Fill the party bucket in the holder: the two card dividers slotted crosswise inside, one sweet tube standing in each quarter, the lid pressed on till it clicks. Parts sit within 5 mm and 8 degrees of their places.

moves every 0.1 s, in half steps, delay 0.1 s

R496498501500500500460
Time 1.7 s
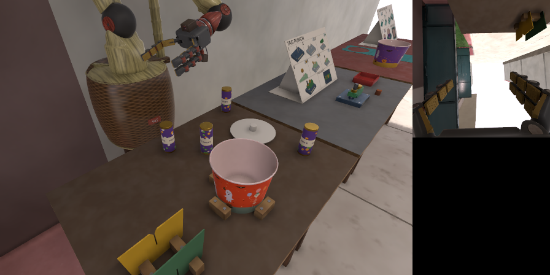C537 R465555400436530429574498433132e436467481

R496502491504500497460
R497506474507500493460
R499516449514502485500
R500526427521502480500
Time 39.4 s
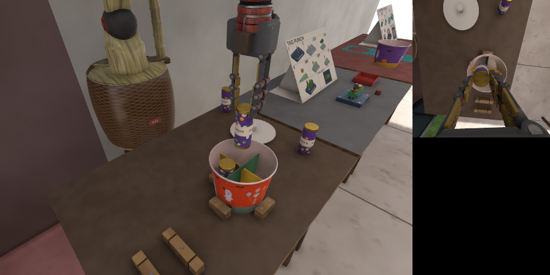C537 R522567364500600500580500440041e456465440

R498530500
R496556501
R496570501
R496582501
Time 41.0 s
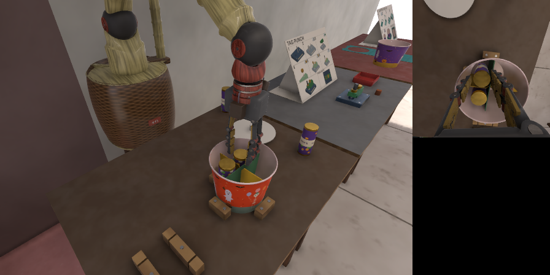C537 R522603364500600499580500440050e463479432

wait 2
R498478500
R498456500500500500513
R507428505500504500500
R519420515500510500500
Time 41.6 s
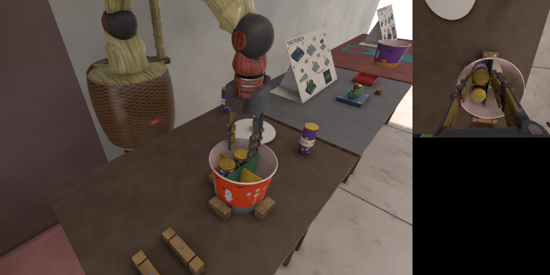C537 R522598364500600499580499440050e462478433

R553440531500514500500
R582476546500518500500
R600502557500520500500
R604506558500522500500
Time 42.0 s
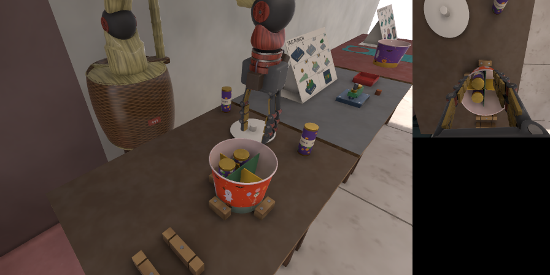C537 R534589371500600499573499432063e465474438

R600502558500520500500
R599502559502520498500
R598502557500520498500
R598504557500520498500
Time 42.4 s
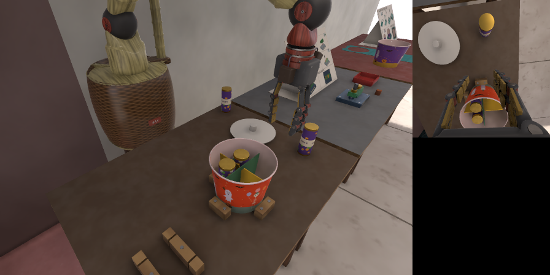C537 R556590382500600499563500422063e476480441

R598504557500520498500
R594504556502520498500
R582504548500518498500
R566502538500514498500
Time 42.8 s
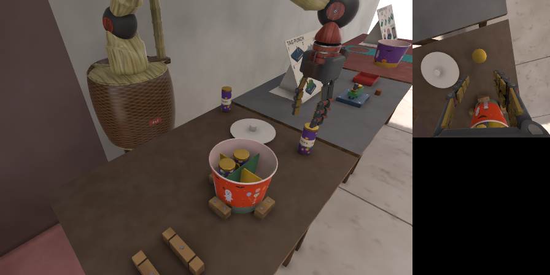C537 R576592394499600499551500414063e488487445

R546500526500510498500
R528498517
R512496508
hold
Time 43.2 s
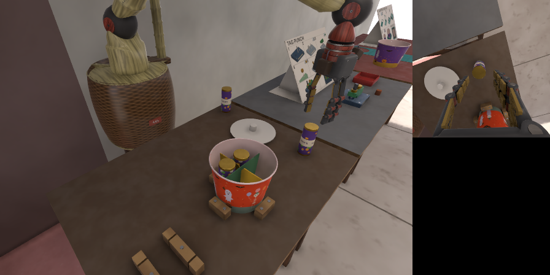C537 R585593398500600499546499411063e495493447

hold
hold
hold
R493512505
R491528508
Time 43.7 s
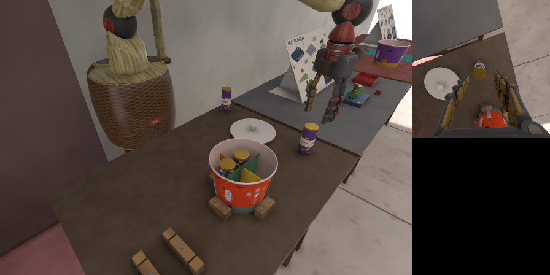C537 R585593399500600499546499411063e495494447

R491544508
R495546505500502498471
R494540503
R494526501
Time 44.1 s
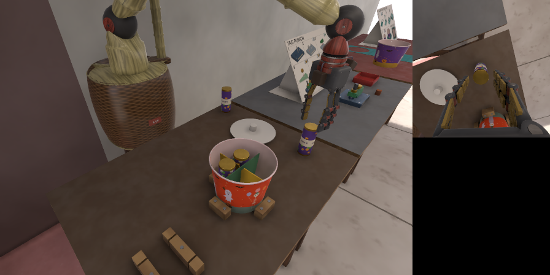C537 R585602400500600499545499411063e496496447

R496510501
hold
hold
hold
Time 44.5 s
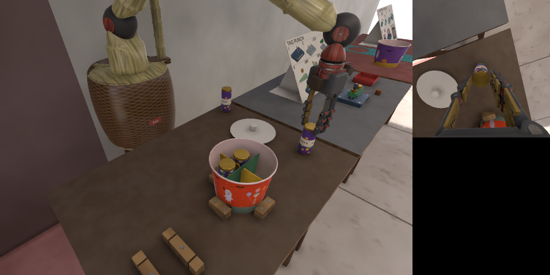C537 R584605400501600499545499411043e496497446

hold
hold
hold
R496478499500500500490
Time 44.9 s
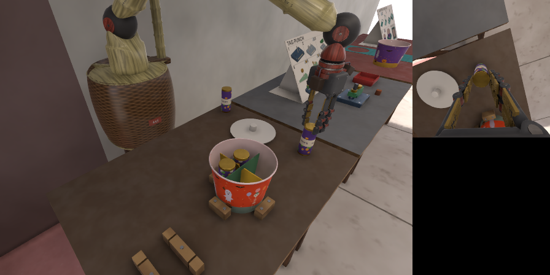C537 R584605400501600499545499411042e496497447

R493456497500502500500
R479428484500508500500
R460416469500514500500
R440416450502518500500
